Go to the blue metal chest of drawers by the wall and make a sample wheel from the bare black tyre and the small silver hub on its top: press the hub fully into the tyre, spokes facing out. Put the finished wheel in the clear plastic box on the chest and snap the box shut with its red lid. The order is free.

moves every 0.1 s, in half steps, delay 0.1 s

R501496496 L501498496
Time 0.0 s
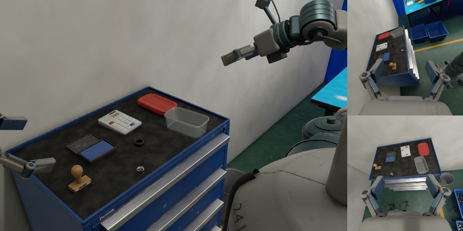C530 R538574447433555549566515573096e647577416 L439581366554546570563534430096e426607268

B501496494
B505486480
B509474463
B511464449
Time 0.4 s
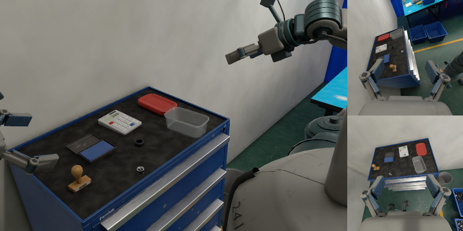C530 R545573449436555554570514570096e654577416 L441581374558545568559534427096e425607280

B512458441
L518494518 B512459442
B511465450
R504496491 B507477465
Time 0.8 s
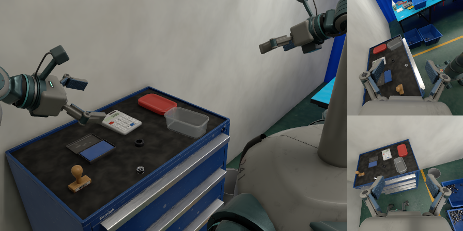C530 R572574468445556562580515558096e670578413 L458581409568546557546533418096e425606312

B503491483
hold
hold
hold
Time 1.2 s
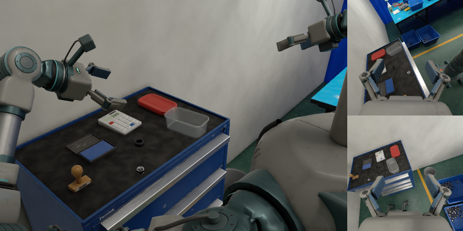C530 R581575470447555564582515554096e677577414 L464581417570546554543534416096e426607323

hold
hold
hold
hold
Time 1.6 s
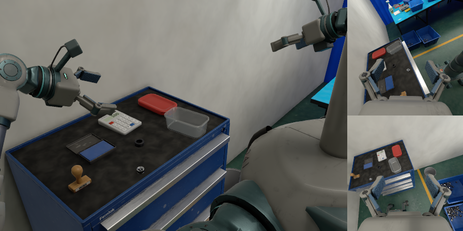C530 R578574468448556565583514555096e676577412 L461582415571545554543534416096e425607323

hold
hold
R480502504500498500500 L496498495 B500500500
R458510512502496499500 L496498493
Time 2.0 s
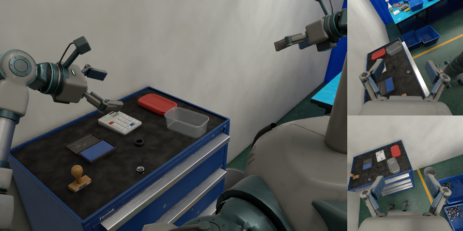C530 R580574470447555564582515554096e677577413 L463581417570546554543534416096e426607324

R434520525502494499500
R420526533502494499500
R412528540502492499500
R408530541502492499500
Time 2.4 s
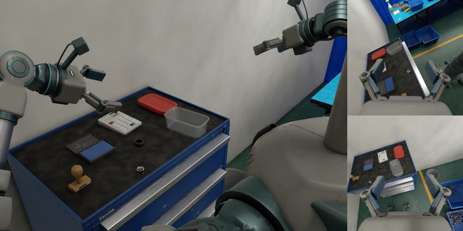C530 R562580478444556562579514559096e667577435 L463581416570546554543534416096e426607324

R406532542502492499500
R406532542502492499500e383604623
R406530542502492499500e381590593
R405528538502492499500e391574569
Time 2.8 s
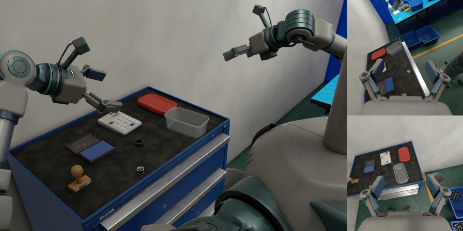C530 R545587487441556559576513564096e650592456 L463582417570546554543534416096e426607324

R403532532502492501500
R402536528504492501500
R404540521504490499500
R406544513504488499494
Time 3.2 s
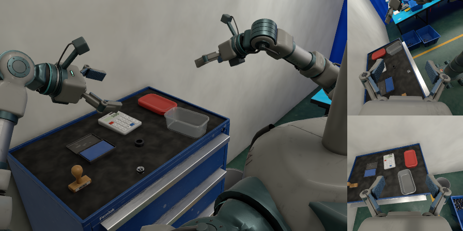C530 R524596495438556555572512569096e627606468 L463581416570546554543534416096e426607324

R414544504504480499500
R422544495503472497489
R430544489505466496500
R432546482505462496491
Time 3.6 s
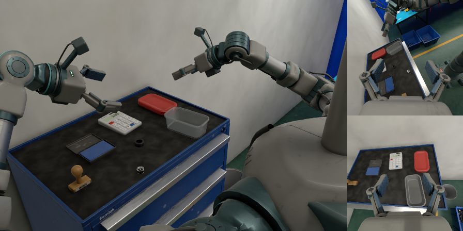C530 R505606496431557545560509580082e613613471 L463581416570546554543534416096e426607324

R435546477505462496500
R435550471505462496492
R436552466505462496500
R435554462503462497492
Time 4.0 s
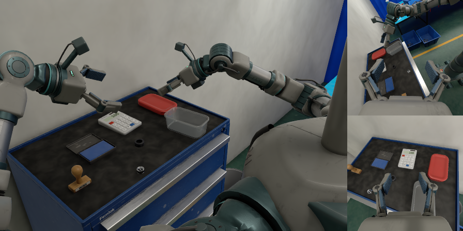C530 R489619491422558524532504595067e604620470 L463581416570546554543534416096e426607324

R437552462503462497500
R439552463505460496492
R446550465505462496500
R452548470503464497500
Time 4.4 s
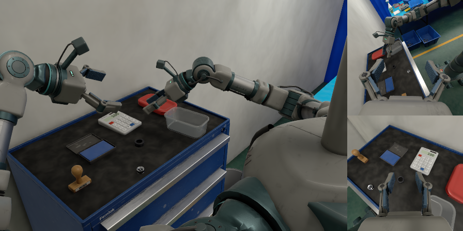C530 R475632483420560502504501600052e593624469 L463581416570546554543534416096e426607324

R460554476503474497500
R469560480502486499500
R485556485
R498542494
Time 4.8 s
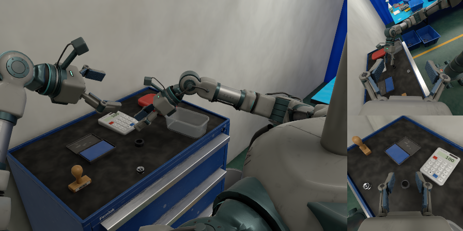C530 R468644479421561493491500600052e587629467 L462581416570546554543534416096e426607324

R504520499
R502504499500500500500
hold
hold
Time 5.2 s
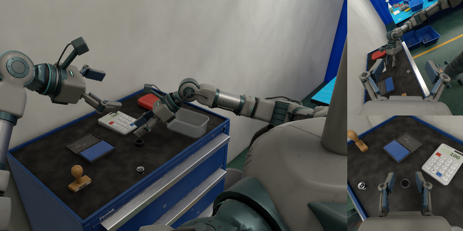C530 R468647479421561493491500600052e588630466 L463581416570546554543534416096e426607324

hold
hold
R503496497
R505494496
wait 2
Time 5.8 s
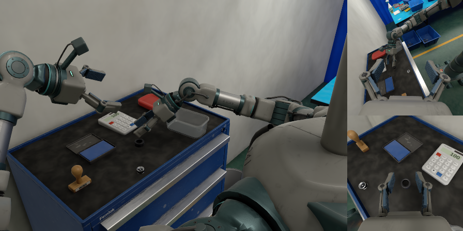C530 R468647479421561493491500600052e588630466 L462581416570546554543534416096e426607324

hold
R501516498
R503536497
R503546497
R503546497
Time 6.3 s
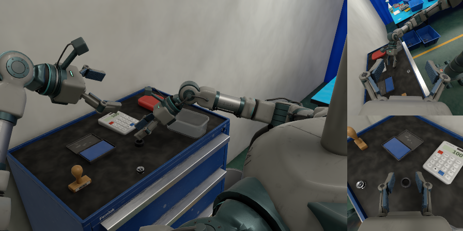C530 R468651479422562493491500600052e588632465 L462581416570546554543534416096e426607324

R503536497
R501522498
R502508499
R502500499
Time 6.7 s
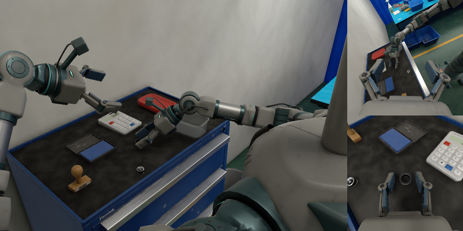C530 R469660479422562493491500600052e589635463 L463581416570546554543534416096e426607324

hold
R501496498500500500460
R501496498500500500460
R501496498500500500460
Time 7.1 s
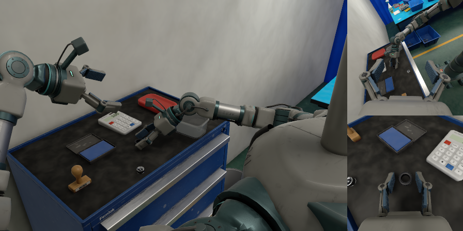C530 R469660479422562493491500600042e589635463 L463581416570546554543534416096e426607324

R502496499500500500465
hold
hold
hold
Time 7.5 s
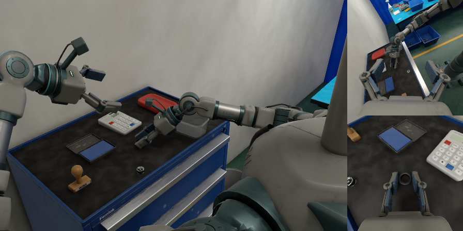C530 R469660479422562493491500600034e589635464 L462581416570546554543534416096e426607324

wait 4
R501480498
R504466493
R513462473
R522470448
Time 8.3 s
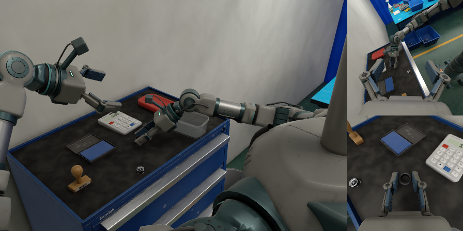C530 R469656478422562493491500600034e589634464 L462581416570546554543534416096e426607324

R531482429
R534492417
R535498413
R535498413
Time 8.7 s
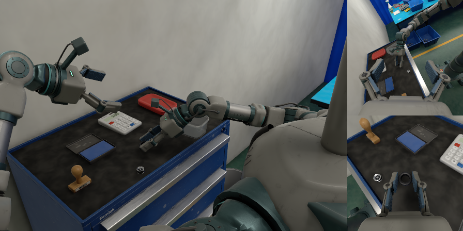C530 R475653462421561493491500600034e596635464 L463581416570546554543534416096e426607324

R534498422
R528498432
R521498448
R515498465
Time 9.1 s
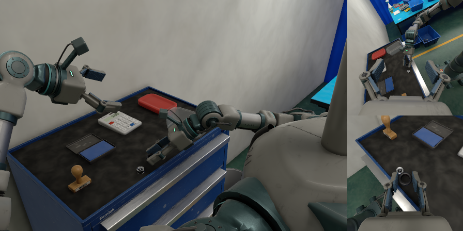C530 R482653446421561493491500600034e601638462 L463581416570546554543534416096e426607324

R509498481
hold
hold
hold
hold
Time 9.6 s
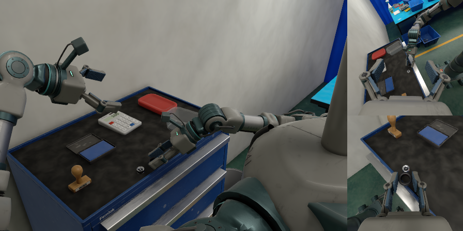C530 R483653443422562493491500600034e602639461 L462581416570546554543534416096e426607324

hold
R494498500501500496500
R483500499502500487500
R470502496503500480500
R463502496504500476500
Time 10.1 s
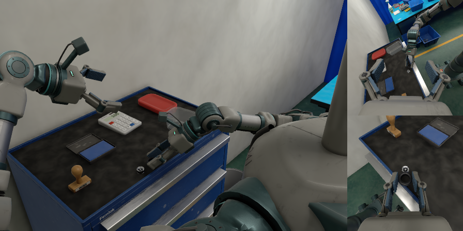C530 R480653443426566493491500600034e594638462 L463581416570546554543534416096e426607324

R462500497503500474500
R465498495503500474500
R474500495502500479500
R482500497502500487500
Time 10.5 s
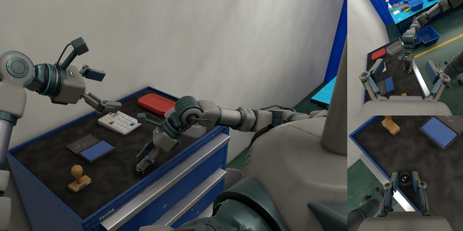C530 R472654443439579494490500600034e578634462 L462581416570546554543534416096e426607324

R493504498502500493500
R499506498
R504506501
R504504501
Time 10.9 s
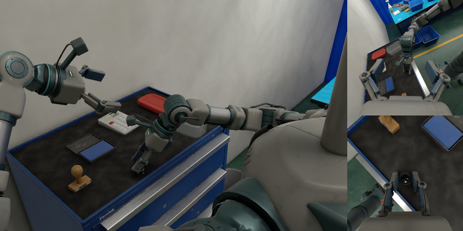C530 R470656442443582495491499600034e575634462 L462581416570546554543534416096e426607324

R506500500
R508498500
R510498499
R511498501
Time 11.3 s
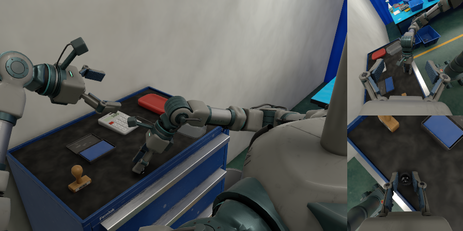C530 R471657443443582495491499600034e577634462 L462581416570546554543534416096e426607324

hold
R504498499
R504500499
R504500499
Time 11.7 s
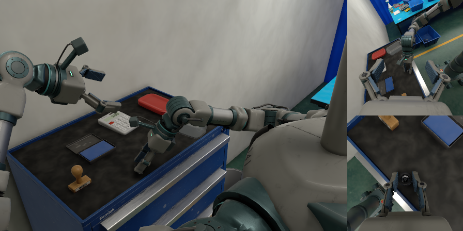C530 R471657443443582495491499600034e578634462 L462581416570546554543534416096e426607324

R504502499
R504502499
R502504499
R502506501499500502500
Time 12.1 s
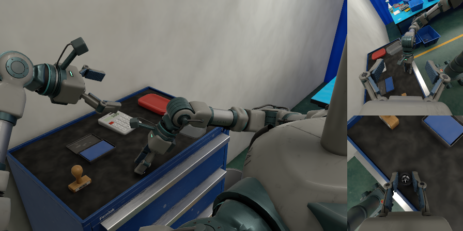C530 R472658443443582495491499600034e578635462 L462581416570546554543534416096e426607324

R504508501498500509500
R506508500498502515500
R506512500498502515500
R504514501498500515500
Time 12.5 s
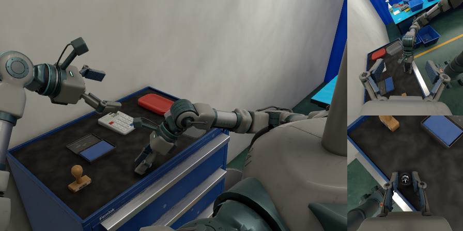C530 R472658443437578495491499600034e581637462 L462581416570546554543534416096e426607324

R504514501498500513500
R504514501498500509500
R504514501500500506500
R504514501500500506500
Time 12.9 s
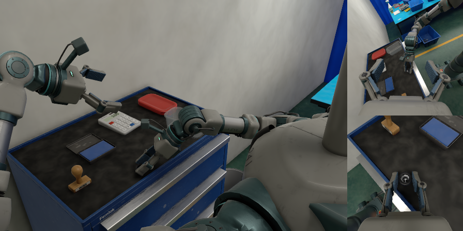C530 R473659443429570494491499600034e588641460 L463581416570546554543534416096e426607324

R504512501498500507500
R504508501498500509500
R506504500498500509500
R506500500500502508500
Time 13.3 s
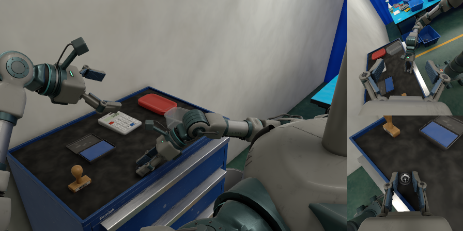C530 R473660443423564493491500600034e592643459 L463581416570546554543534416096e426607324

R504500501
hold
hold
R502500499500500500511
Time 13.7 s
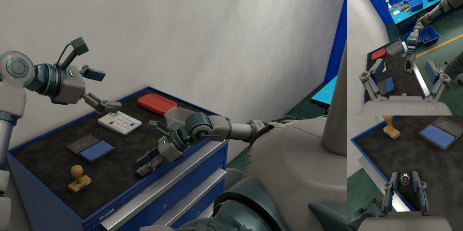C530 R473660443422562494491499600034e593643459 L462581416570546554543534416096e426607324

hold
hold
hold
R502490499
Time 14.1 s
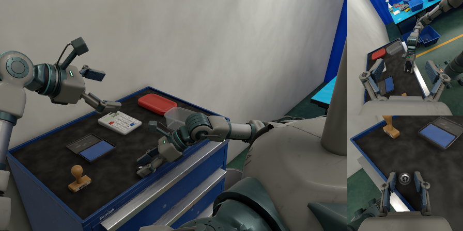C530 R473660443422562494491499600045e593643458 L462581416570546554543534416096e426607324

R499480498
R499474498
R498474499
R500480500
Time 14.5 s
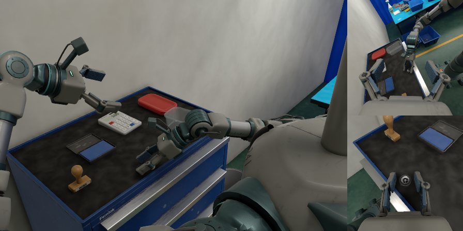C530 R473656443422562494491499600045e592642459 L462581416570546554543534416096e426607324

hold
R502496499
R501498498498500501460
R501498498500500500460
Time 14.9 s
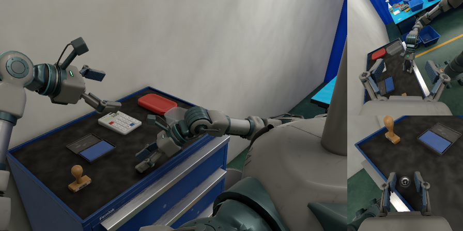C530 R473655443422562493491500600042e591642460 L462581416570546554543534416096e426607324

R504498499500500500460
R504496499500500500472
hold
hold
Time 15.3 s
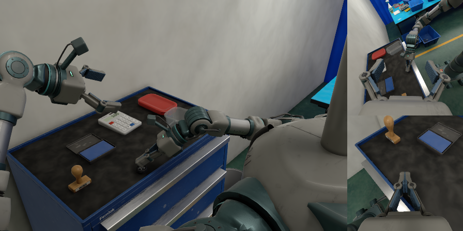C530 R473655443422562494491500600000e592642460 L462581416570546554543534416096e426607324

R502498499
R502506499
R501512498e502498499
R501514498
